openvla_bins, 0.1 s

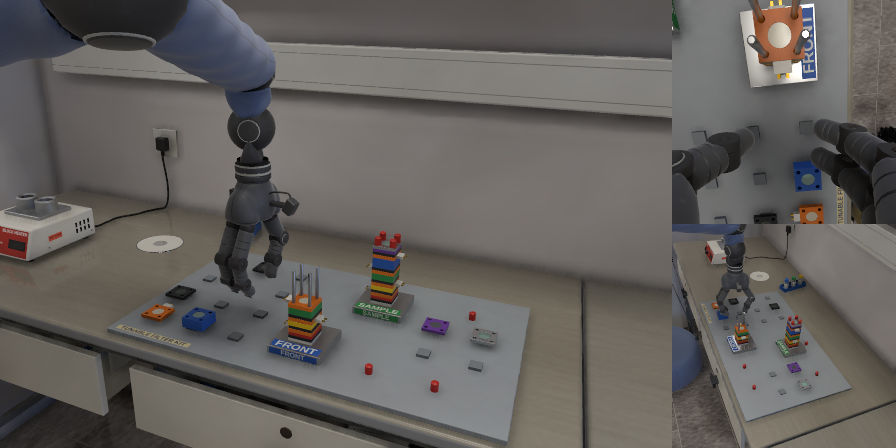R -141 91 982, -2 94 34, -53 28 -80, 55, tips 0 -40 177, 15 38 178, -15 38 178. Base. Camera 552, 2 -94 -34

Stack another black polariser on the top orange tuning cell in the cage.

117 128 137 127 148 136 93 128 128 128 128 128 128 128 128 128 128 128 128
